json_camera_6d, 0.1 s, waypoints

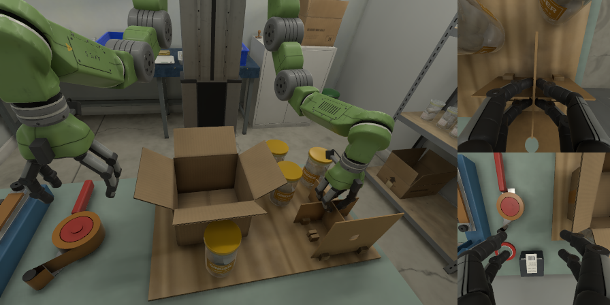R -275 64 410, -7 78 62, 98 -6 19, 86, tips 18 -51 146, 18 51 147, -18 51 147, -18 -51 147. L 298 150 645, -7 78 62, 98 -6 19, 3, tips 18 10 146, 18 -9 146, -18 -9 146, -18 9 146. Base. Camera 1365, 7 -78 -62
{"right": {"position": [-0.275, 0.064, 0.410], "rotation": [-0.184, -0.623, 0.760, 0.980, -0.060, 0.189], "gripper": 0.086, "thumb": [0.018, -0.051, 0.146], "index": [0.018, 0.051, 0.147], "middle": [-0.018, 0.051, 0.147], "ring": [-0.018, -0.051, 0.147]}, "left": {"position": [0.298, 0.150, 0.645], "rotation": [-0.190, -0.622, 0.760, 0.979, -0.062, 0.194], "gripper": 0.003, "thumb": [0.018, 0.010, 0.146], "index": [0.018, -0.009, 0.146], "middle": [-0.018, -0.009, 0.146], "ring": [-0.018, 0.009, 0.146]}, "base": [0.000, 0.000, 0.000]}

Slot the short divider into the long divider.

{"right": {"position": [-0.275, 0.065, 0.410], "rotation": [-0.184, -0.624, 0.760, 0.981, -0.062, 0.186], "gripper": 0.086, "thumb": [0.018, -0.051, 0.146], "index": [0.018, 0.051, 0.147], "middle": [-0.018, 0.051, 0.147], "ring": [-0.018, -0.051, 0.147]}, "left": {"position": [0.298, 0.149, 0.645], "rotation": [-0.190, -0.622, 0.760, 0.979, -0.062, 0.194], "gripper": 0.013, "thumb": [0.018, 0.015, 0.146], "index": [0.018, -0.015, 0.147], "middle": [-0.018, -0.015, 0.147], "ring": [-0.018, 0.015, 0.146]}, "base": [0.001, 0.000, 0.000]}
